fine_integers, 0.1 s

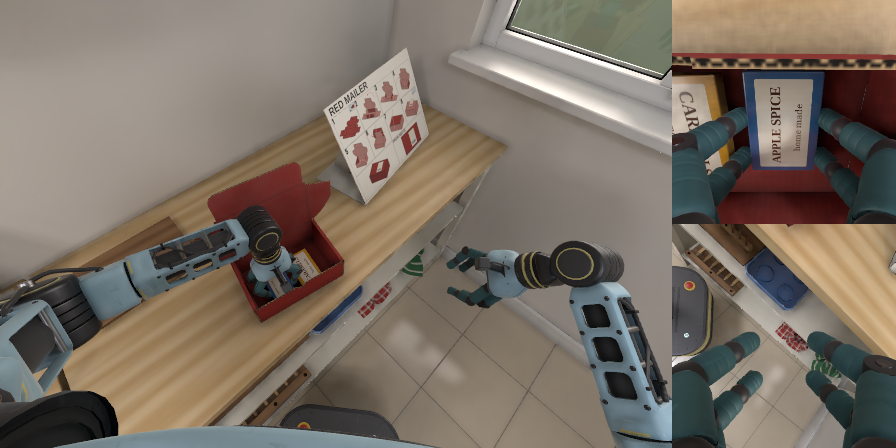R 418 -220 127, 24 50 -83, 96 0 28, 36, tips 19 -26 131, 19 26 131, -19 27 131, -19 -27 131. L 421 182 22, -1 0 -100, -62 79 1, 49, tips 19 32 130, 19 -33 131, -19 -33 131, -19 32 131. Base. Head 6 54. Camera 126 7 690, 58 6 -81, 10 -99 0
41814,-22039,12747,-19457,-20890,-8256,3589,1872,-2609,13100,1857,2599,13100,-1857,2658,13145,-1857,-2653,13137,42090,18195,2155,10271,-29612,-120,4863,1857,3185,13043,1857,-3299,13083,-1857,-3283,13099,-1857,3205,13110,0,0,0,1019,9405

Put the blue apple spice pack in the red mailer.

41824,-22026,12746,-19456,-20893,-8254,3632,1872,-2571,13079,1857,2600,13073,-1857,2647,13152,-1857,-2642,13143,42103,18160,1700,10276,-29657,-69,3360,1857,2050,12833,1857,-1389,12681,-1857,-1373,12695,-1857,1380,12701,-2,9,5,1017,9403
